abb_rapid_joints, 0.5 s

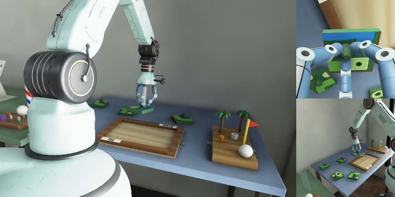R joints 24 27 105 3 49 -139, 394 -188 113, -14 4 -99, -38 92 9, 13, tips 0 -13 145, 13 8 146, -13 8 146. Torso joints 269. Base. Camera -491 -199 410, 96 0 -29, 1 -100 4
MoveAbsJ [24.0,27.4,104.6,2.9,48.9,-138.8], vmax, fine, tool0;
g_MoveTo 13.5;
Set_thumb [0.0,-13.5,145.2];
Set_index [13.3,8.0,145.8];
Set_middle [-13.1,7.8,145.6];
Set_torso [269.3];
Set_base [0.0,0.0,0.0];

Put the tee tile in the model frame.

MoveAbsJ [20.1,15.3,132.0,5.4,27.8,-151.0], vmax, fine, tool0;
g_MoveTo 20.9;
Set_thumb [0.0,12.1,128.4];
Set_index [-19.2,-11.0,118.4];
Set_middle [18.8,-10.3,119.5];
Set_base [0.0,-0.2,0.0];
